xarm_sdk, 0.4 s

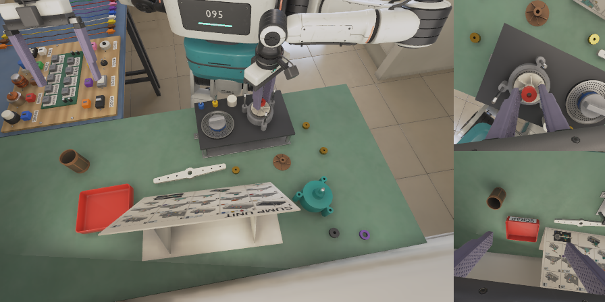R 418 -321 1125, 46 14 -88, -30 95 0, 128. L 278 167 951, 0 0 -100, 80 -60 0, 34. Base. Camera 769 166 1572, -43 -11 -90, -18 98 -3
right.set_servo_cartesian([418.2, -320.5, 1124.5, -179.9, 28.7, -162.6])
right.set_gripper_position(850)
left.set_servo_cartesian([278.5, 166.6, 951.2, 180.0, 0.0, 53.2])
left.set_gripper_position(223)
base.move(0.0, 0.0, 0.0)

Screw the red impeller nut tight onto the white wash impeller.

right.set_servo_cartesian([418.1, -320.3, 1124.5, -179.9, 28.7, -162.6])
left.set_servo_cartesian([278.5, 166.6, 951.4, 179.9, 0.0, 63.7])
left.set_gripper_position(83)
base.move(0.2, 0.0, 0.0)
